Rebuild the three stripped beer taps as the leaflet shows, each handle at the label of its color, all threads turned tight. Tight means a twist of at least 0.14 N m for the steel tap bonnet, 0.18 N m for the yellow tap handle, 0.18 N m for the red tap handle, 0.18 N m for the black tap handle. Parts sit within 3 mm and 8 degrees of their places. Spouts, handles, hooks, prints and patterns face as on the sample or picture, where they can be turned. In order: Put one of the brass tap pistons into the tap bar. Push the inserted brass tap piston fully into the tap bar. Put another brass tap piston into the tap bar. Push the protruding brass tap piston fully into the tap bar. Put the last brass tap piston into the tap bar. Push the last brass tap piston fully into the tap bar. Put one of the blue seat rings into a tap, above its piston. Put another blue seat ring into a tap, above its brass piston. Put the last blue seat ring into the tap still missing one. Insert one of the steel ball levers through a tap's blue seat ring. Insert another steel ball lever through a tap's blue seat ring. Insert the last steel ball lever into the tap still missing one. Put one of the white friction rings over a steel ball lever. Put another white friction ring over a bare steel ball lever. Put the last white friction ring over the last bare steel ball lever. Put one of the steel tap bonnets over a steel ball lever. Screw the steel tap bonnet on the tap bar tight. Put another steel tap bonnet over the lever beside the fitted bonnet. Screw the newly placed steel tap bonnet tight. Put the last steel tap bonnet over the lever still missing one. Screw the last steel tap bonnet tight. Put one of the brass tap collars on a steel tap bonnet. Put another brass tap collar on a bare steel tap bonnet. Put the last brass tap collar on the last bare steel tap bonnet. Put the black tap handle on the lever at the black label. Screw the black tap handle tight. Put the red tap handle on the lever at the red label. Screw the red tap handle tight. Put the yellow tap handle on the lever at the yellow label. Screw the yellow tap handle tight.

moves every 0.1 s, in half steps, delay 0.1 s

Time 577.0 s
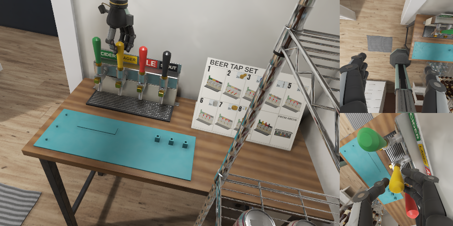C542 R465601449500600499534501594038t500473645i523523646m500528648r477523646e478507380 L357535439499600499599501483126t500576645i523426647m500426647r477426647e302454385

R499496497500394500500i500504500
R499498497499392502500r500502500
R501498498499392502500r500502500e485478504
R501498498500392500500e487486505
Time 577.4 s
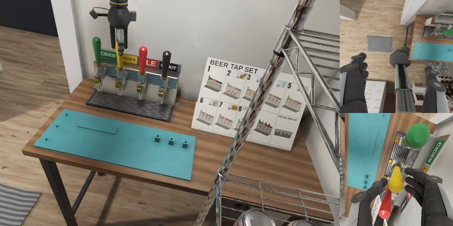C542 R465601449500600499465501594039t500471645i523527646m500528647r477526646e477504380 L356535439499600499599501483126t500576645i523426647m500426647r477426647e302454385

R498496499500394500500
R499498497499394502500e496504502
R499498497500394500500e498508503
R499500497500392500500
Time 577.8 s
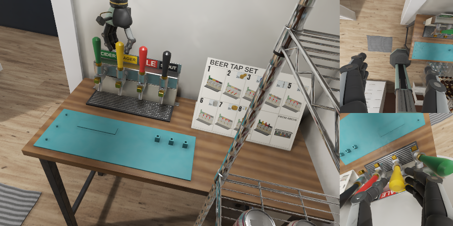C542 R465601449501600500405501530039t500471645i523527646m500528647r477528646e477502380 L356535439499600499599501483126t500576645i523426647m500426647r477426647e302454385

R498498499499394502500e495506504
R498496499499394502500e498512503
R498498499500394500500
R496498499500392500500e495504504
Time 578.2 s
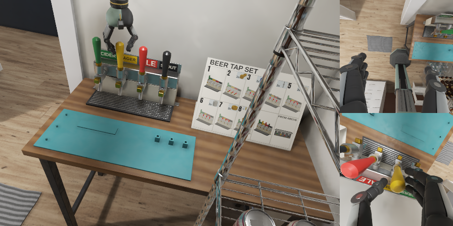C542 R465601450501600501412501452039t500471645i523527646m500528647r477528646e477501380 L357535439499600499599501483126t500576645i523426647m500426647r477426647e302454385

R497498498500392500500
R498500496499392502500e495506504
R497496498499392502500e495508504
R498498496500392500500e498510503
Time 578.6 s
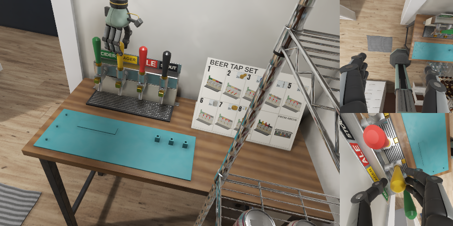C542 R465601450500600501464501407039t500471645i523527646m500528647r477528646e477501380 L356535439499600499599501483126t500576645i523426647m500426647r477426647e302454385

R497498498502394501500
R498498496500392500500e494504505
R498496496500394500500e494506505
R496500495499394502500e491504506
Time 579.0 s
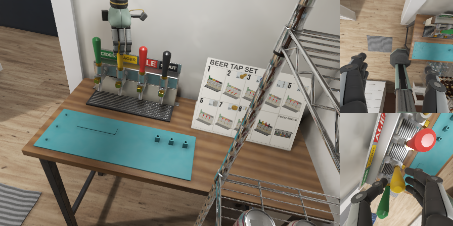C542 R465600450499600501551501414039t500471645i523527646m500528647r477528646e477502379 L357535439499600499599501483126t500576645i523426647m500426647r477426647e302454385

R496500495499392502500e491504506
R498496496500394500500e494508505
R501498496500392500500
R501498496500392500500
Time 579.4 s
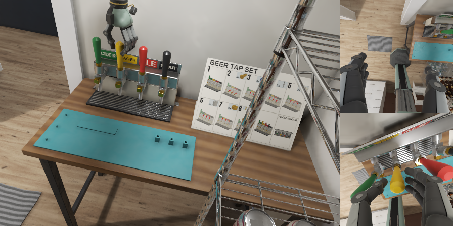C542 R464600449499600500595501468039t500471645i523527646m500528647r477528646e477502380 L356535439499600499599501483126t500576645i523426647m500426647r477426647e302454385

R498496496500400500500
R498498496500440500500
R498498496500480500500
R499498497
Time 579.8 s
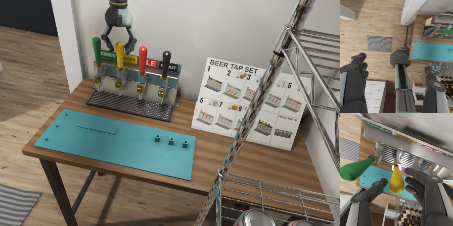C542 R464601449500600499597501526039t500471645i523527646m500528647r477528646e475498380 L356535439499600499599501483126t500576645i523426647m500426647r477426647e302454385

hold
Rt500503500i500499500m500498500r500499500
Rt500506500i500495500m500495500r500495500
R498498496i500492500m500495500r500492500
R498498496500502500500t500506500i500496500m500495500r500495500
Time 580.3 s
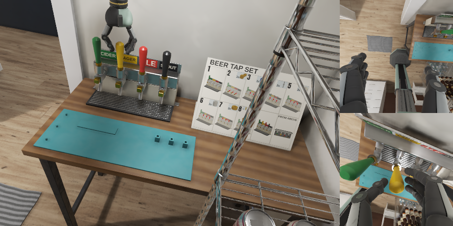C542 R464601449500600499597501525034t500474645i523525646m500525647r477525646e475498380 L357535439499600499599501483126t500576645i523426647m500426647r477426647e302454385

R497498498502504501500t500506500i500496500m500495500r500495500
R497498498502508501500i500496500m500494500r500496500
R498498496500514500500t500506498i500498500m500496499r500498500
R497498498500530500500t500512495i500496498m500493497r500496498
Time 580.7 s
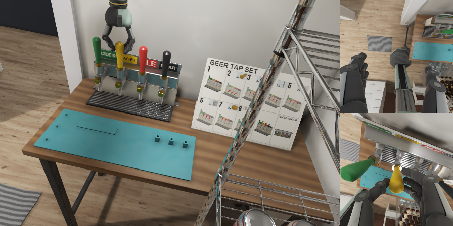C542 R464600449499600500597501522027t500478646i523520646m500523647r477520646e476499380 L356535439499600499599501483126t500576645i523426647m500426647r477426647e302454385

R496498499500550500500t500516494i500494498m500491497r500494498
R497498501500576500500t500513494i500495498r500495498
R497498501500596500500t500512495m500487496
R498498499500602500500t500512495i500496499m500484495r500496499
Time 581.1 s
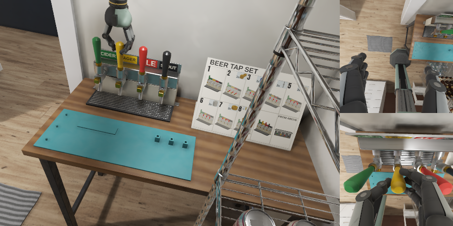C542 R464601450499600500597501475025t500482644i523514644m500525647r477514644e477503380 L356535439499600499599501483126t500576645i523426647m500426647r477426647e302454385

R500498500501604498500t500511496i500497500r500497500
R502496501501608498500i500498500m500484496r500498500
R500496500500608500500
R500498500500604500500t500510497i500501500m500487497r500501500e494510505
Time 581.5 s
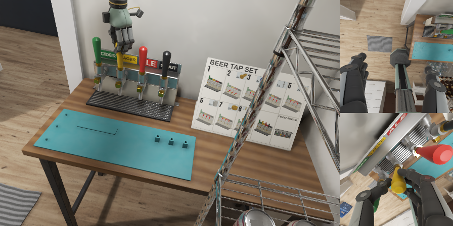C542 R464601450499600500558501419025t500482644i523511644m500525647r477511644e478507380 L357535439499600499599501483126t500576645i523426647m500426647r477426647e302454385

R501498498501604498500t500508497m500488497e491500506
R501498498501606498500t500506498i500502501r500502501
R502498497501608498500t500505498i500502501m500489497r500502501e496502502
R502498497501606498500t500505499e492498504
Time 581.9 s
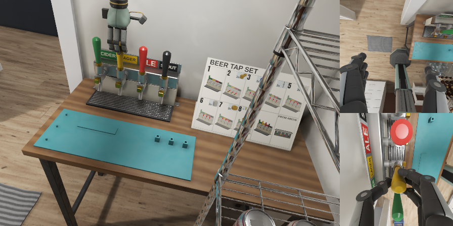C542 R465601450500600501483501401025t500482644i523512644m500525647r477512644e479508380 L356535439499600499599501483126t500576645i523426647m500426647r477426647e302454385

R502498497501606498500t500504499i500502501m500489498e492498504
R502498497503606499500m500488497r500501500e495500504
R501498496501606498500m500490498e495504504
R502500494500606500500t500504499r500502501e491500506
